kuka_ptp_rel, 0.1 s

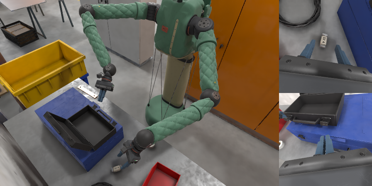R joints 102 29 -119 103 -157 41 94, 921 18 161, 79 36 -50, 41 -91 0, 4. L joints 63 37 -53 63 -109 60 -15, 1092 374 81, 53 -31 -79, -50 -87 0, 61. Torso joints 845. Camera 1326 708 1021, -52 -46 -72, -66 75 0

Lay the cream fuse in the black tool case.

R: GRIP(6.9)
L: PTP_REL {A1 -0.03, A2 -0.21, A3 -0.05, A4 -0.37, A5 -0.13, A6 -0.21, A7 0.08}
